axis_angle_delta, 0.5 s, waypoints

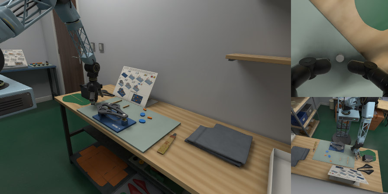R 663 181 36, -1 0 -100, 81 59 -1, 26, tips 0 -26 158, 30 124 157, 0 23 160, -30 125 157. Base. Camera -36 -726 514, 79 50 -36, 55 -84 4

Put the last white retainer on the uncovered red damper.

position: 0.0 0.2 -0.8; rotation: -0.02 -0.45 0.89 0.7; gripper: 2.6; thumb: 0.0 0.0 0.0; index: 0.0 -0.1 0.1; middle: 0.0 0.0 0.0; ring: 0.0 0.0 0.0
base: 0.0 0.0 0.0
